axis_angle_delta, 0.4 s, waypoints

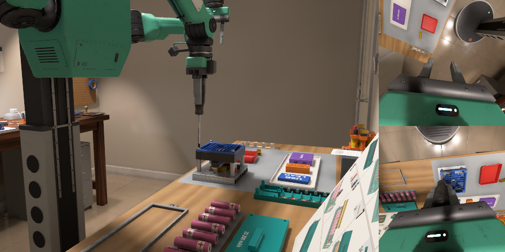R 488 15 240, -1 0 -100, -11 99 0, 29. L 404 337 441, 0 -1 -100, -96 -28 0, 45. Base. Camera 877 -852 309, -43 89 -15, 90 44 -1

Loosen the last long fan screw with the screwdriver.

right position: -0.1 0.0 -0.3; rotation: 0.01 0.00 1.00 55.0; gripper: 0.0
left position: 0.0 0.0 0.0
base: 0.0 0.0 0.0
